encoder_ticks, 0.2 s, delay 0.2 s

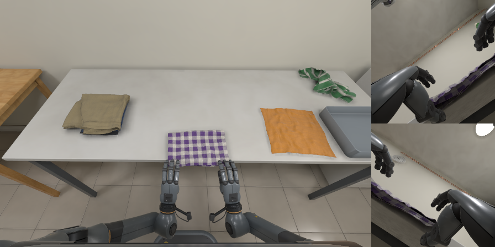R joints -2 31 -57 59 -127 -90 163, 403 -154 798, 98 14 -12, 11 2 99, 70, tips 17 3 124, 28 90 125, 6 90 125, -16 90 121. L joints 9 18 -76 52 -112 -97 148, 403 44 802, 99 -7 -11, -11 2 -99, 69, tips 17 -4 124, 27 -89 125, 6 -90 125, -16 -90 121. Torso joints 717. Base. Head 0 52. Camera 125 0 1465, 62 0 -78, 0 -100 0
2030,2402,1396,2721,599,1027,3907,70,17,3,124,28,90,125,6,90,125,-16,90,121,2149,2257,1183,2635,778,942,3732,69,17,-4,124,27,-89,125,6,-90,125,-16,-90,121,717,0,0,2048,2048,2636

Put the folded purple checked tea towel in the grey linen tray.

2069,2383,1405,2678,605,1037,3925,72,17,2,124,27,91,125,6,91,125,-16,91,121,2182,2235,1198,2587,787,956,3759,72,17,-2,124,27,-90,125,6,-91,125,-16,-91,121,717,0,0,2048,2046,2636
